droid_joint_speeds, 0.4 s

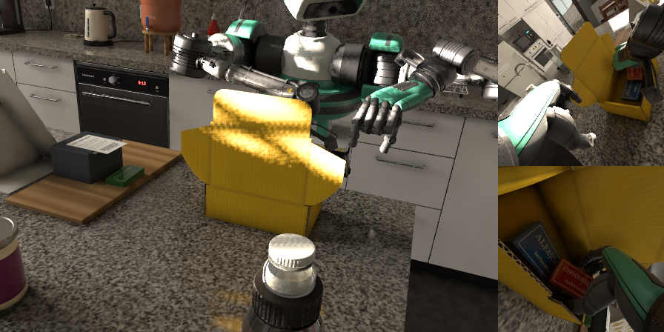R joints 105 8 -100 92 51 -107 65, 523 -19 65, 4 -61 -79, 100 3 2, 65, tips 15 7 125, 21 87 126, 4 88 126, -13 88 122, -27 88 110. L joints 110 78 -85 110 108 -53 -13, 518 235 189, 19 -18 -97, -70 67 -26, 43, tips 15 -7 124, 15 -86 126, 6 -44 74, -10 -40 66, -21 -39 60. Torso joints 228. Base. Camera 1342 289 474, -86 -31 -40, -36 93 5

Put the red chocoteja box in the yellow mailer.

[0.00, 0.01, 0.00, 0.01, 0.00, 0.00, 0.01, 0.37, 0.000, 0.012, 0.000, 0.000, -0.008, 0.000, 0.000, -0.013, 0.000, 0.000, -0.013, 0.000, -0.002, -0.010, 0.000, 0.00, 0.00, 0.00, 0.00, 0.00, 0.00, 0.00, 0.55, 0.000, 0.000, 0.000, 0.000, 0.000, 0.000, 0.000, 0.000, 0.000, 0.000, 0.000, 0.000, 0.000, 0.000, 0.000, 0.000, 0.000, 0.000, 0.000]
